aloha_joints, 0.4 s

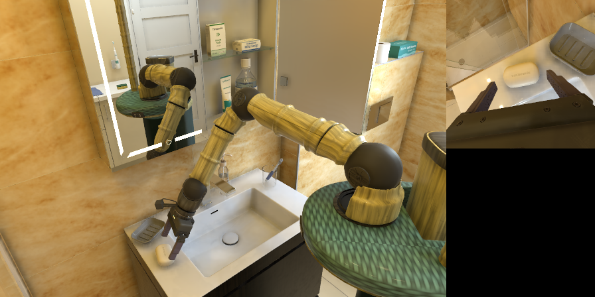R joints 44 77 35 97 61 -7 -130, 613 -106 57, 43 25 -87, 50 -86 0, 104. Torso joints 934. Camera 282 616 809, 16 -87 -46, -99 -15 -5
[0.763, 1.340, 0.603, 1.697, 1.062, -0.119, -2.265, 0.95, 0.934]

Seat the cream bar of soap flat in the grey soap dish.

[0.775, 1.354, 0.619, 1.693, 1.044, -0.131, -2.267, 0.97, 0.934]
